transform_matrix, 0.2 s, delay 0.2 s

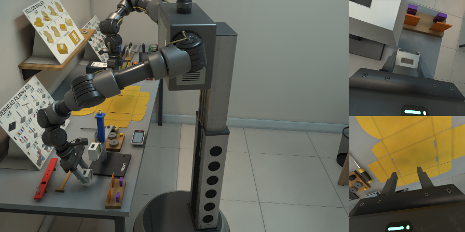R 340 -420 188, 0 0 -100, -36 -93 0, 53. L 478 266 61, -49 11 -87, 21 98 0, 50. Base. Camera 338 1418 1002, -16 -85 -50, -99 16 4
right matrix: 0.934 -0.357 0.003 0.340 -0.357 -0.934 0.004 -0.420 0.001 -0.004 -1.000 0.188; gripper: 0.053
left matrix: -0.847 0.211 -0.487 0.478 0.182 0.977 0.108 0.266 0.499 0.003 -0.867 0.061; gripper: 0.050
base: 0.000 0.000 0.000

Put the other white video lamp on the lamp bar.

right matrix: 0.934 -0.357 0.003 0.339 -0.357 -0.934 0.004 -0.420 0.002 -0.005 -1.000 0.188
left matrix: -0.839 0.237 -0.490 0.477 0.207 0.971 0.117 0.190 0.503 -0.003 -0.864 0.111; gripper: 0.040
